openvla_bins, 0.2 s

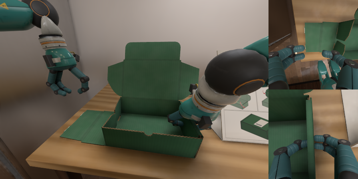R 174 125 334, 6 65 76, 99 6 -13, 6, tips 0 -15 129, 12 9 130, -12 9 131. L -212 16 338, 14 92 36, 98 -7 -21, 42, tips 0 30 129, 12 -29 131, -12 -29 130. Base. Head 8 23. Camera 271, 0 -92 -39

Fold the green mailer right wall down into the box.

128 128 128 128 128 128 23 128 125 128 128 130 128 128 130 128 128 128 128 128 128 128 85 128 128 128 128 128 128 128 128 128 128 128 128 128 128
